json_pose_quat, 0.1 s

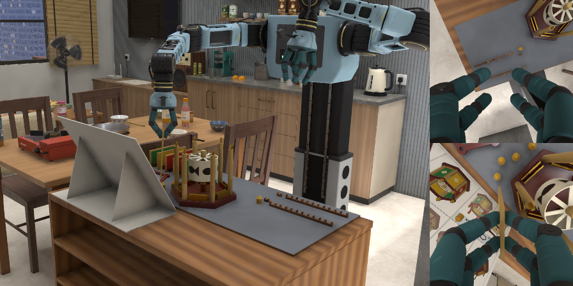R 601 -176 226, 7 5 -100, -75 66 -2, 0, tips 18 -6 130, 19 8 131, -19 8 130, -19 -7 131. L 409 186 423, 16 -6 -98, -35 -94 0, 24, tips 19 20 131, 19 -20 131, -19 -20 131, -19 20 131. Base. Camera 1582 962 590, -71 -66 -25, -68 73 2
{"right": {"position": [0.601, -0.176, 0.226], "rotation": [0.042, -0.414, 0.909, 0.008], "gripper": 0.000, "thumb": [0.018, -0.006, 0.130], "index": [0.019, 0.008, 0.131], "middle": [-0.019, 0.008, 0.130], "ring": [-0.019, -0.007, 0.131]}, "left": {"position": [0.409, 0.186, 0.423], "rotation": [0.015, 0.981, -0.175, 0.086], "gripper": 0.024, "thumb": [0.019, 0.020, 0.131], "index": [0.019, -0.020, 0.131], "middle": [-0.019, -0.020, 0.131], "ring": [-0.019, 0.020, 0.131]}, "base": [0.000, 0.000, 0.000]}

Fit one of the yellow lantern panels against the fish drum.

{"right": {"position": [0.607, -0.148, 0.204], "rotation": [0.016, -0.492, 0.870, 0.002], "thumb": [0.018, 0.014, 0.117], "index": [0.019, -0.026, 0.107], "middle": [-0.019, -0.024, 0.107], "ring": [-0.019, 0.027, 0.105]}, "left": {"rotation": [0.016, 0.981, -0.176, 0.086], "thumb": [0.019, 0.019, 0.131], "ring": [-0.019, 0.019, 0.131]}}
